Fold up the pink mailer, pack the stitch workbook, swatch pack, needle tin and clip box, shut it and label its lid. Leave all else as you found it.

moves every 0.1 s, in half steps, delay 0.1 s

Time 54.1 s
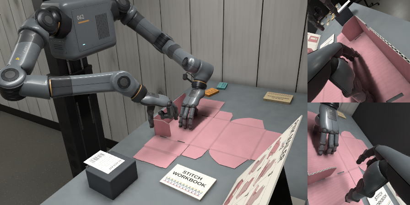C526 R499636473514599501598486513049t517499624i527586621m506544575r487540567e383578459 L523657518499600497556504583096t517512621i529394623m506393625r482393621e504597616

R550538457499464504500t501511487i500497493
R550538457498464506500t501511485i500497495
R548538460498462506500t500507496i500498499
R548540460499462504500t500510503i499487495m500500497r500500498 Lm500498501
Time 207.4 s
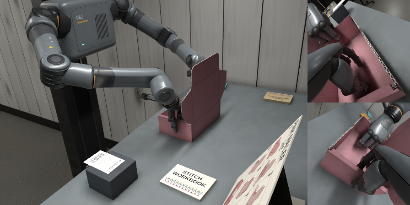C526 R510650491501600495561503579004t516525624i524548621m506545559r486542557e415574462 L528657526501600501559499581025t516485623i526430623m506456573r487459565e509591620

R497538493t502523494i499492496
R497532493t504532488i499483490
R497526493t504533488
R497518493t504534487i498483490
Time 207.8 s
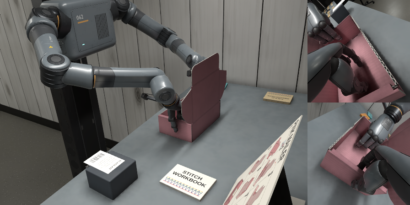C526 R509650491500600495561504579002t516526623i523546620m506545559r486542557e415574462 L528657525501600501559499581025t516485623i526430623m506456573r487459565e509591620

R497512493
R499506494i499482489 L499536504
R501500496 L499534504
R501498496507500500500
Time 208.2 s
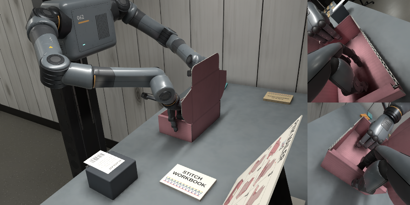C526 R509650491499600496561504579002t516528623i524547621m506546561r486542557e414574462 L528657525500600501559499581025t516485623i526430623m506456573r487459565e509591621

R501494496509500501500i499481487
R501494496 L499532504
R502492497507502500500
R503490495507502500500
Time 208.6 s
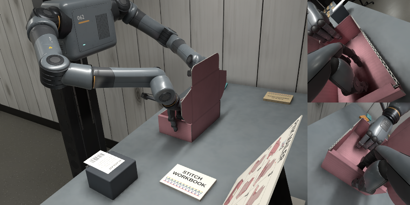C526 R509649491499600499561501579002t515528623i524547621m506546561r486542557e414574462 L528657525500600501559499581025t516485623i526429623m506456573r487459565e509591621

R503490495508500503500
R503492495506500502500
R503492495
hold
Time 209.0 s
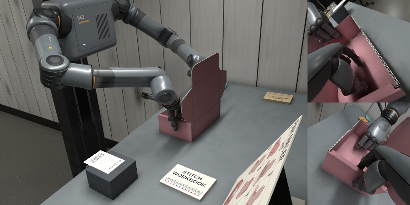C526 R509649491499600501561500579002t515528623i524547621m506546562r486542557e414574462 L528657525500600501559499581025t516485623i526429623m506456573r487459565e509590621

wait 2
R502500494t507532487i499480487
R502506494
R503508495
R503512495
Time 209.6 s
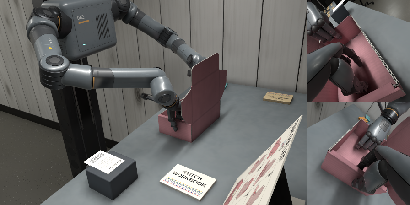C526 R509649491499600501562500579002t515528624i524547621m506546562r486542557e414574462 L528657525500600501559499581025t516485623i526429623m506456573r487459565e509590620

R502518494
R502524494
R502530494
R500534493t505533487i499483489 L499534504
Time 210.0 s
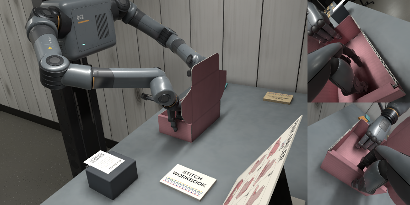C526 R509649491500600500562500579002t515527624i523546621m506546561r486542557e414575462 L528657525501600501559499581025t516484623i526429623m506456573r487459565e509591620

R500538493
R500542493 L499536502
hold
R500544490 L500536503
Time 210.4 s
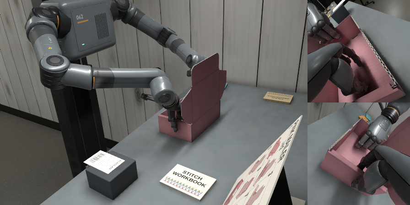C526 R509650491500600499562501579002t515527624i523546620m506546560r486542557e414575463 L528657525501600500559499581026t516485623i526429623m506456573r487459565e509591620

hold
L500538503
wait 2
Rt504529490i499488493
R500544493t504526492i499491495
Rt503523493i499494496
R500546493509500504500t503521494i499495498
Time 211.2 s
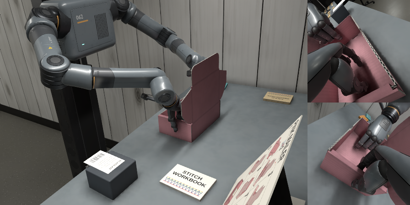C526 R509650491500600499562501579003t515526624i523546620m506545560r486542557e415575463 L528657525501600500559499581025t516485623i526429623m506456573r487459565e509591620

Rt503520495i500496499
Rt503519495i500497499
R500544490t503518496i500498499
hold
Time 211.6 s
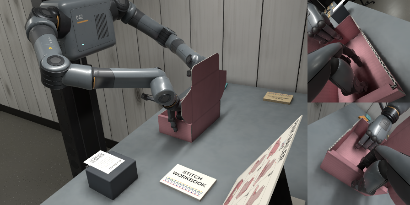C526 R509650492500600500562500579004t515525623i523546621m506545560r486542557e415575463 L528657525501600500558499581025t516485623i526429623m506456573r487459565e509591620

R500546490i500499499
Rt503518496
Rt503518496
Ri500499500
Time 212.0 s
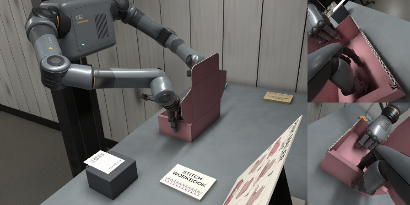C526 R509650492500600499561500579004t515525624i523546620m506545559r486542557e415575463 L528657526501600500558499581025t516484623i526429623m506456573r487459565e509591620

Rt503517496
R500546490
hold
hold
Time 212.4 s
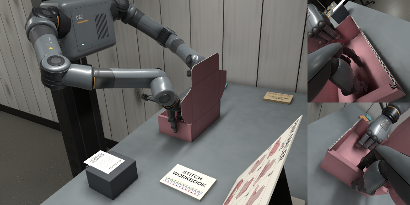C526 R509650492500600499561501579005t516525624i523546621m506545559r486542557e415575463 L528657526501600500558499581025t516484623i526429623m506456573r487459565e509591620

hold
hold
R500542490
R500538490t503526493i499492496m500500505
R500532490t505535488i499484490
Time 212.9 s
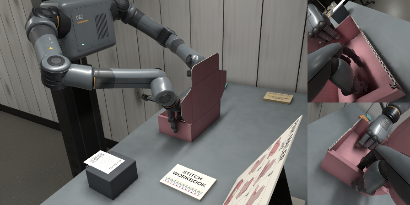C526 R509650492500600499561501579004t515525624i523546621m506545560r486542557e415575463 L528657526501600500558499581025t516484623i526429623m506456573r487459565e509591620

R500526490t505536487i499484489m500500504
R500520490i499484489
R500512493
R500506493
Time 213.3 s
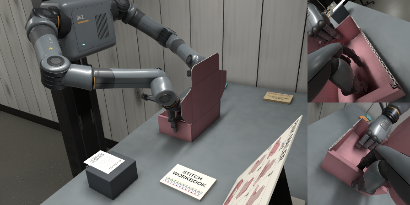C526 R509650491499600500561501579003t515526624i523546621m506546561r486542557e414575463 L528657525501600501559499581025t516484623i526429623m506456573r487459565e509591620

R502502494 L499536504
R502498494i499482488 L499534504
R502496494
R503494495
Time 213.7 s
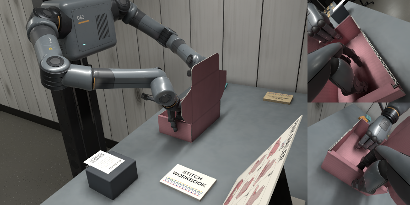C526 R509650491498600501561500579003t515527624i524547621m506546562r486542557e414575462 L528657525500600501559499581025t516484623i526429623m506456573r487459565e509591621

R503492495
R503490495 L499532504
R503490495
R503490495
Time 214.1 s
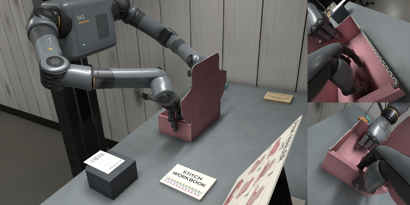C526 R509649491498600502561500579003t515527624i524547621m506547562r486542557e414575462 L528657525500600501559499581026t516485623i526429623m506456573r487459565e509591621

hold
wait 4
R505492493t505526491i499486492m500498501
Rt505522493i499490495r500501499
R502490494t502511497i499495497m500499501 L499532504
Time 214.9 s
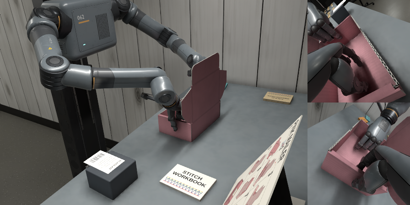C526 R509649491498600502562500579003t515528624i524548622m506546563r486543557e413575462 L528657525500600501559500581026t516485623i526429623m506456573r487459565e509591620

Rt499499500i500499499m500501500r500499500
Rt499497500i500498498m500501500r500499501
R504498498503500500500t499497500i500498499
Ri500499499
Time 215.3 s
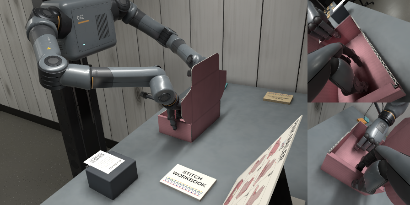C526 R508647491499600503562498579006t515526624i524551622m506547563r487542557e413574462 L528657525500600501559499581026t516485623i526428623m506456573r487459565e509591620

R503504495t500499500i500501500
R503502495t501497500i501509501m500498504r500499503
R502502497t501499500i501513502m500498507r500499505
R502496497t501499500i501514502m500499506r500498506
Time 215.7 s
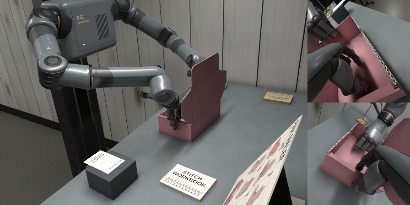C526 R508647490499600503562498579011t515524624i525558623m506545567r487541559e413574462 L528657525500600501559499581026t516485623i526428623m506456573r487459565e509591620

R504482498t501495500i501513502m500500505r500499506
R504464498t501496500i501509501m500499505
R504446498498502499500r500500503
R503440495498506499500m500499503e484466481
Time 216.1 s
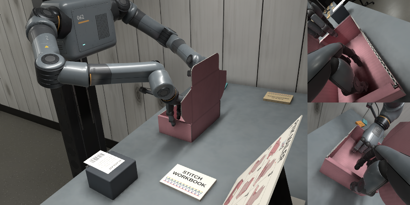C526 R508639490500600503562498578020t516521623i526571625m506544573r487540565e411571460 L528657525500600501559499581026t516485623i526428623m506456573r487459565e509591620

R497450490503514502500
R489466485507522505500m500500501
R483478479510530507500
R481486475511534508500
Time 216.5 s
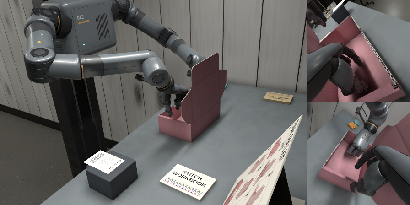C526 R506630488499600505572497570021t516520623i526572625m506544575r487540566e407566457 L528657525500600501559499581026t516485623i526428623m506456573r487459565e509591620

R481488475511536508500
R481488475509534509500
R483488476509532509500
R487492481508526506500
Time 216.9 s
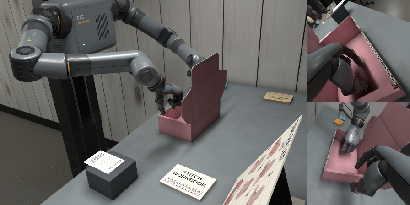C526 R501626484495599513588498548021t516520623i526572625m506544575r487540566e398563454 L528657525500600501559499581026t516485623i526428623m506456573r487459565e509591620

R490496486507520505500
R497500490
R503502495502504501500
hold
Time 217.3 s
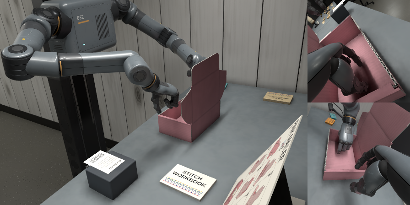C526 R498625482495598518593498537021t516520623i526572625m506544575r487540566e393562453 L528657525500600501559499581026t516485623i526428623m506456573r487459565e509591620

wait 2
Rt500499501i500502501m500500501
Rt500492502i501510502m500501512r500499505
Rt500481501i502522501m500510531r500503526
Rt500473499i502526499m500538546r498529550
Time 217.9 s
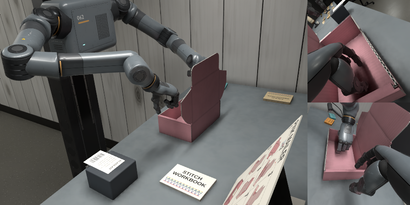C526 R498625482495598518593498537028t516516625i526578627m506544582r487539569e393562453 L528657525500600501559499581026t516485623i526428623m506456573r487459565e509591620

Rt501475497i502523497m500560537r496556549
Ri501514497m500553518r495557529
Rm500527502r496542506
Rt500497499m500510499r498519498
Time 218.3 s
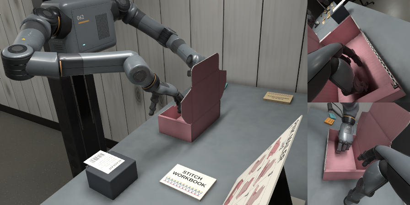C526 R498625482495598518593498537096t517489622i529605624m506601625r483593623e393562453 L528657525500600501559499581026t516485623i526428623m506456573r487459565e509591620

Rr499509498
R506502495502502501500t500504501i499495501m500495500r500495499
R510500490506506499500t500510502i499489501m500488500r501489500
R515498482513512499500t500512502i499489501r501488500
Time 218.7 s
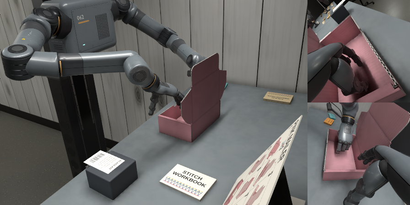C526 R499624481496598519594497535092t517491623i528600625m506600625r483599621e392562453 L528657525500600501559499581026t516485623i526428623m506456573r487459565e509591620

R520496472520518499500t500514501i499488500m500488500r501488500e500500500
R523494464523522499500t500511500i499489500m500489500r501490500
R525494461526526498500t499509500i500496500m500495500r500496500
R524494463527528497500t499503500i500496500m500496500r500497500
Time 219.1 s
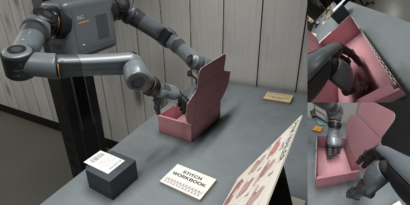C526 R502622476500594533597492521065t517505624i527587625m506587625r484587621e392562453 L528657525500600501559499581026t516485623i526428623m506456573r487459565e509591620

R525494461527528497500t500499500i500500499m500499500
R523496460527526497500t500502500i500497500m500498500
R522496462527526497500t501510499i500494500m500496499
R522498462528528498500t501518499i499490500m500494499
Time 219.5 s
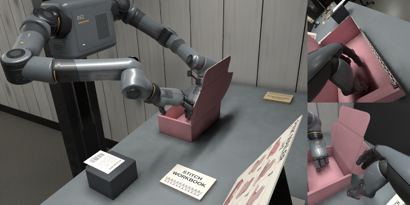C526 R506620469512586550599487499061t517508624i527585624m506585625r484584621e391565454 L528657525500600501559499581026t516485623i526428623m506456573r487459565e509591620

R522498462528528498500t501518498i499489499m500495499
R520498461527526497500t499493500i500504500m500504501
R521498463527526497500m500508501
R520500465526528498500i501510501m500506501
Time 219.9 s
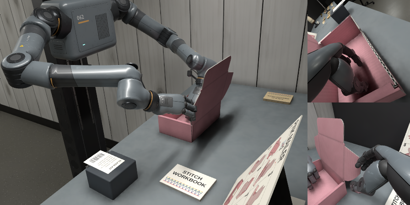C526 R510618461526574563596487476045t517518623i526578624m506582624r484585621e391568455 L528657525500600501559499581026t516485623i526428623m506456573r487459565e509591620

R520502465526528498500i501507500m500501500
R520500465527526497500i501507500e500506503
R519502467527526497500i500503500
R520506468526526498500i500499500
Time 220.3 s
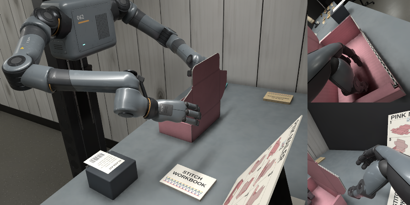C526 R515617453543558570587493452061t516509624i527587625m506585625r484585621e390571456 L528657525500600501559499581026t516485623i526428623m506456573r487459565e509590620

R523510474524524497500
R532516486518520498500i500498500
R541526504512512501500
R542526524
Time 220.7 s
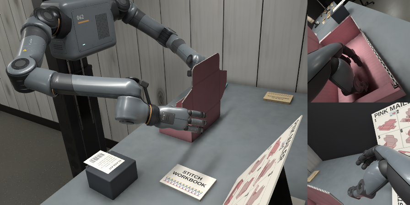C526 R521619451553547570580500440060t516508624i527585625m506585625r484585621e394574457 L528657525500600501559499581026t516485623i526428623m506456573r487459565e509590620

R533518540503502500500
R515508545
R492508546
R475506543
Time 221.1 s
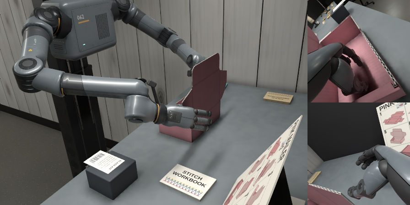C526 R523621460554546570579500439060t516509624i527585625m506585625r484585621e395572456 L528657525500600501559499581026t516484623i526428623m506456573r487459565e509590620

R468506546
R472508551t501500500
R481508555500498500500
R494508554t501497500i500501500m500501500r500501500
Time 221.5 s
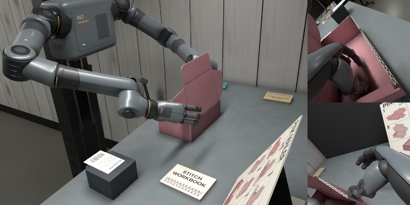C526 R516622471554546570579499439056t516512623i527585625m506585625r484585621e394558452 L528657525500600501559499581026t516485623i526428623m506456573r487459565e509590620

R508508555t501494500
R517504549500500503500t502496500i500498500m500498500r500498500
R521504539m500498500r500498500
R522502528t501502500i500495500m500495500r500496500
